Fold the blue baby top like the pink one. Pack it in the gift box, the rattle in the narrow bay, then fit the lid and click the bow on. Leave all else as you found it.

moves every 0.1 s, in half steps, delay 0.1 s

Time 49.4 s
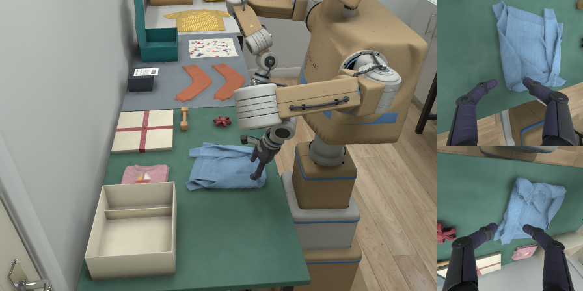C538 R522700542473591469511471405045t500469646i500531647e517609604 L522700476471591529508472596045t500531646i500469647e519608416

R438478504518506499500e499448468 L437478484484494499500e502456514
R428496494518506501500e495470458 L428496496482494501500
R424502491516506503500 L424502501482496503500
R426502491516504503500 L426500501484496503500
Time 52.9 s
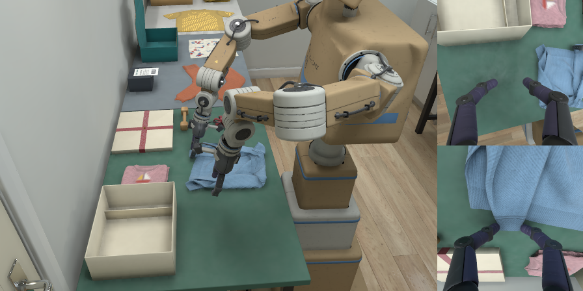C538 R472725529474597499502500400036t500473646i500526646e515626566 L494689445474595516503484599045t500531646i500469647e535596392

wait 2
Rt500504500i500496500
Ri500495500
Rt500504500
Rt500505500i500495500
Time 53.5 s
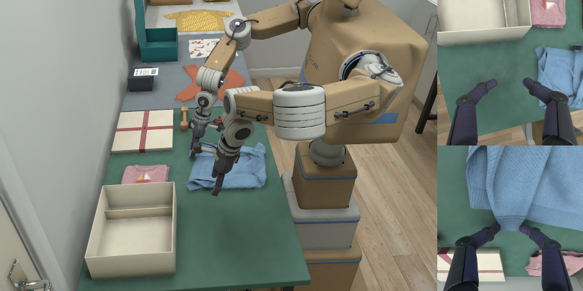C538 R472725529474597499501500400032t500475646i500523646e515626566 L493688445474595516503484599045t500531646i500469647e535596392

Ri500495500
Rt500505500
R504502500t500505500i500495500
R504504500t500505500i500495500
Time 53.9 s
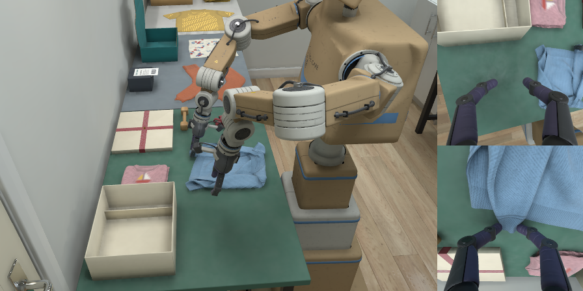C538 R471725530474597500501500400024t500478646i500519646e515625566 L493688445474595516503484599045t500531646i500469647e535596392

Rt500505500i500495500
Rt500506500i500495500
Ri500495500
Rt500507499i500495500
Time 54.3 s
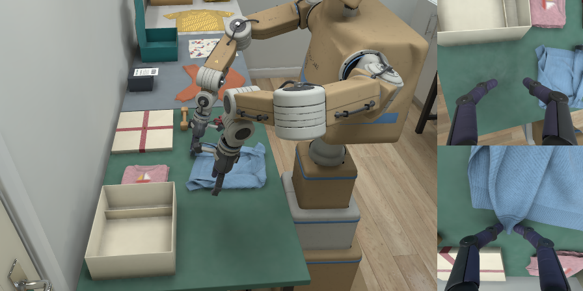C538 R471725530474597500501501400016t500480647i500513647e515625566 L493688445474595516503484599045t500531646i500469647e535596392

Rt500507499i500495500
Ri500495500
Rt500506500i500495500
Rt500505500i500495500
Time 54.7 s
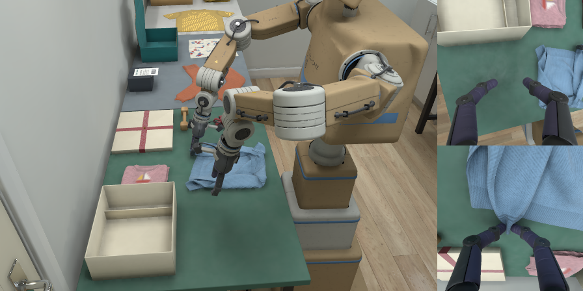C538 R471725529474597500501500400005t500486646i500507647e515626566 L493689445474595516502484599045t500531646i500469647e535596392

Rt500505500i500495500
Rt500506499i500494499
Rt500507499i500494499
R504504500t500508499
Rt500507497i500492496
R504502500t500513495i500483492
R504500500t500518491i500475486
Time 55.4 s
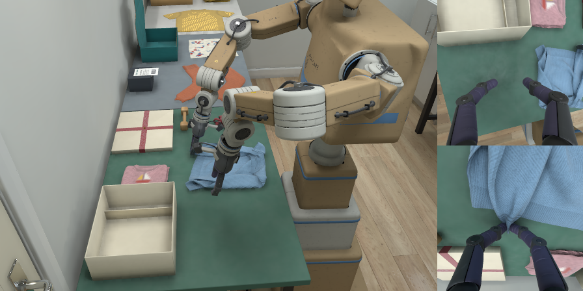C538 R471725529474597500501500400002t500487647i500505648e515625566 L493688445474595516503484599045t500531646i500469647e535596392

R504496500t500520491i500474485
R504488500
R504480502
R504472504t500516493i500479489
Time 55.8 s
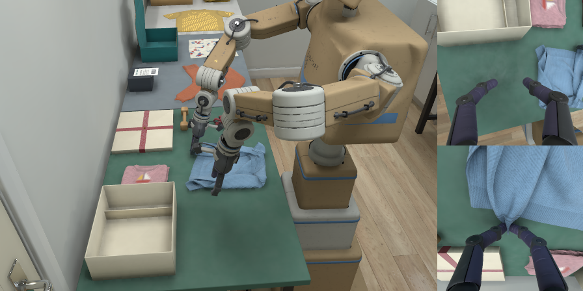C538 R472724529474597499502500400001t500487647i500505648e515625567 L493689445474595516503484599045t500531646i500469647e535596392

R502468504t500511496i500485494
R500476502i500486494
R502490502
hold
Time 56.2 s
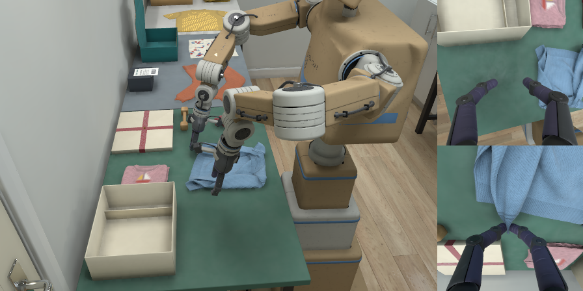C538 R472719529474597499502499400001t500487648i500505648e514621569 L493688445474595516503484599045t500531646i500469647e535596392

hold
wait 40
R508480496500494502500
R514464490500490504500
R516456485500488504500
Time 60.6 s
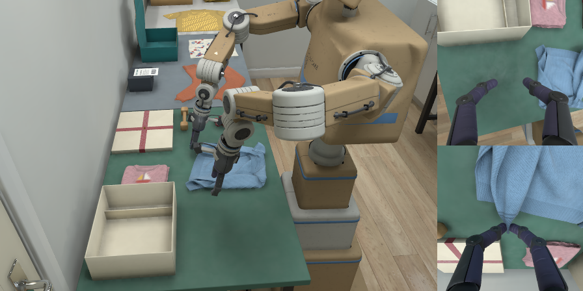C538 R472716528473596498504500400001t500487648i500505648e514620569 L493688445474595516503484599045t500531646i500469647e535596392

R516458485500488502500
R516458485500488502500
R514458486498486502500
R515464479498484504500
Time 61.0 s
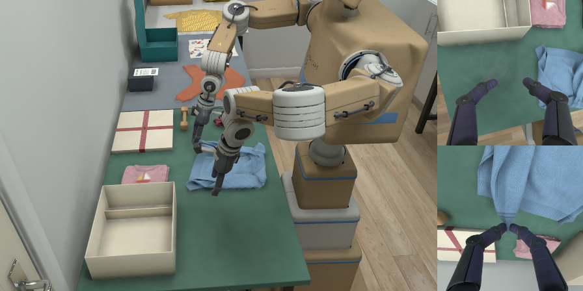C538 R475708525471596496513500401001t500487648i500505648e513614570 L493688445474595516503484599045t500531646i500469647e535596392

R519468471498480504500
R519470469500478504500
R519470469500478504500
R519470467498478504500
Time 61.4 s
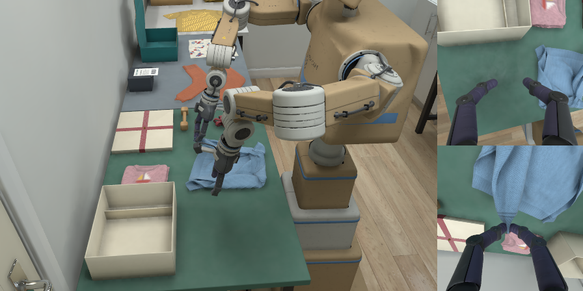C538 R478702518469595491528500404001t500487648i500505648e513609570 L493688445474595516503484599045t500531646i500469647e535596392

R519474467498478504500e504478490
R519484465496478504500i500485493
R519496463496478504500
R519502463496476504500
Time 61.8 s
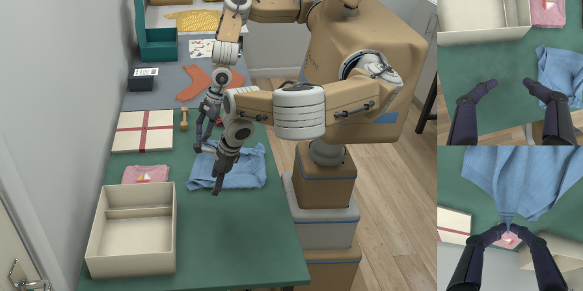C538 R481698510469594484543499410001t500487648i500505648e514605568 L493688445474595516503484599045t500531646i500469647e535596392

R519504463496476506500
R517504463496476506500
R517504463496476506500
R517502463496476506500
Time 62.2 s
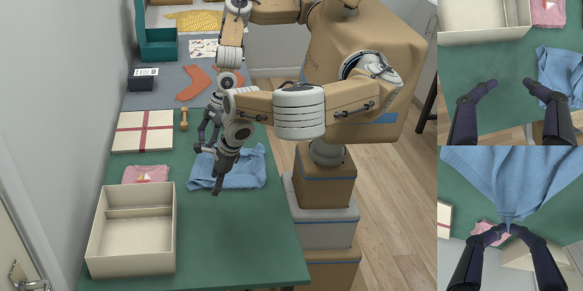C538 R485699500469592476560499420001t500487648i500505648e514607564 L493688445474595516503484599045t500531646i500469647e535596392

R517504465496478504500
R517510465496480504500
R517516465494482504500
R515520467494484504500
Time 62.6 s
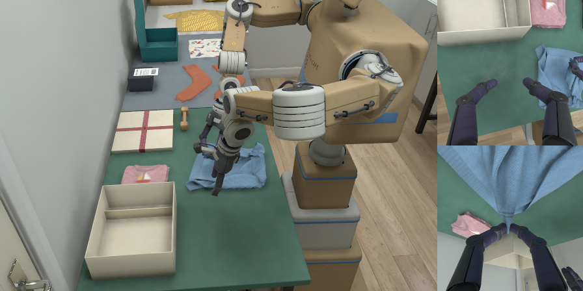C538 R488702492470590468572500430001t500487648i500505648e515610561 L493688445474595516503484599045t500531646i500469647e535596392

R515520469496486504500
R515520469496484504500
R513518472496486502500
R509510482496490502500
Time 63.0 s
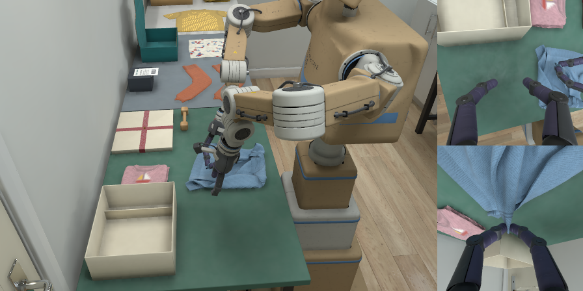C538 R490706486471589464578500438001t500487647i500505648e516613559 L493688445474595516503484599045t500531646i500469647e535596392

R506502496
hold
hold
hold
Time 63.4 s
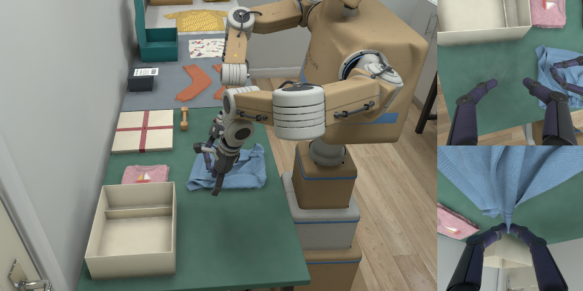C538 R491707484472588462580499440001t500487647i500505648e516615558 L493688445474595516503484599045t500531646i500469647e535596392

hold
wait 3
R492500514502510498500
R485502525502518498500
R483502529502522498500
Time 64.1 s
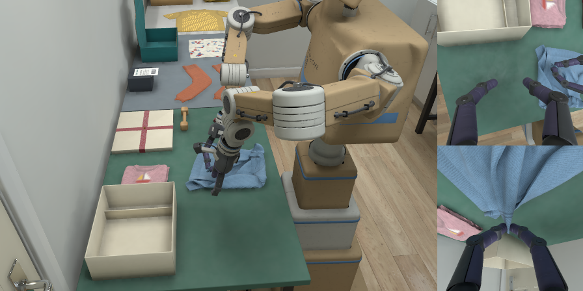C538 R490708486471589464577499436001t500487647i500505648e516615558 L493688445474595516503484599045t500531646i500469647e535596392

R483500529502522498500
R483500527502522498500
R483502527504522498500
R483508527504522498500
